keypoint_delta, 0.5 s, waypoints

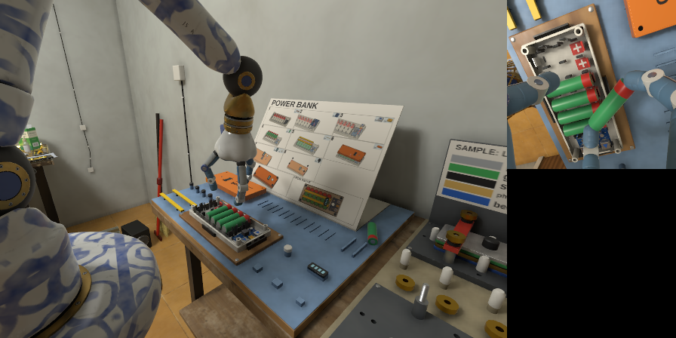R -53 237 529, -13 98 15, 98 15 -12, 71, tips 0 -43 145, 38 21 145, -38 21 145. Base. Camera 1184, 0 33 94, 100 1 0

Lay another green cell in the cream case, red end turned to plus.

R458518501514473571433502488t500500500i490499498m511499498 B500500500
